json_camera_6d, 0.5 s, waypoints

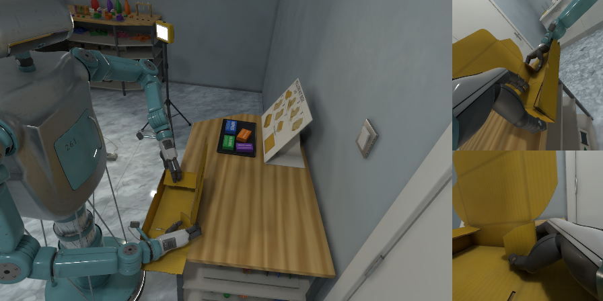R -135 269 950, 23 -8 97, 96 -13 -24, 42, tips 32 22 122, 20 79 125, 5 78 125. L -215 92 1069, 4 90 44, -53 -35 77, 81, tips 15 1 124, 21 -95 125, 4 -95 125. Base. Camera 818, 9 -78 -62
{"right": {"position": [-0.135, 0.269, 0.950], "rotation": [-0.148, -0.988, -0.048, 0.961, -0.133, -0.241], "gripper": 0.042, "thumb": [0.032, 0.022, 0.122], "index": [0.020, 0.079, 0.125], "middle": [0.005, 0.078, 0.125]}, "left": {"position": [-0.215, 0.092, 1.069], "rotation": [-0.849, 0.266, -0.456, -0.526, -0.353, 0.774], "gripper": 0.081, "thumb": [0.015, 0.001, 0.124], "index": [0.021, -0.095, 0.125], "middle": [0.004, -0.095, 0.125]}, "base": [0.000, 0.000, 0.000]}

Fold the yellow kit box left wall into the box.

{"right": {"position": [-0.138, 0.277, 0.959], "rotation": [-0.151, -0.988, -0.023, 0.963, -0.141, -0.230], "gripper": 0.048, "thumb": [0.015, 0.014, 0.124], "index": [0.021, 0.077, 0.125], "middle": [0.004, 0.078, 0.125]}, "left": {"position": [-0.205, 0.095, 1.071], "rotation": [-0.942, 0.126, -0.310, -0.333, -0.443, 0.832], "gripper": 0.064, "thumb": [0.016, -0.010, 0.124], "index": [0.021, -0.086, 0.125], "middle": [0.004, -0.087, 0.125]}, "base": [0.000, 0.000, 0.000]}
